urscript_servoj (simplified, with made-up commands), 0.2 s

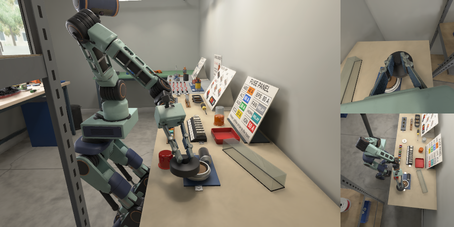R joints 94 37 66 132 -125 55 -55, 408 -418 917, 36 -74 -57, -90 -44 0, 24. Torso joints 257. Camera 436 -971 1239, -11 94 -32, 99 11 -3
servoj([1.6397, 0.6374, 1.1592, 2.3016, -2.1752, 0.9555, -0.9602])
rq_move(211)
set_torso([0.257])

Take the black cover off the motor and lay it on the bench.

servoj([1.6906, 0.6732, 1.1017, 2.2684, -2.2269, 0.9445, -0.9516])
rq_move(254)
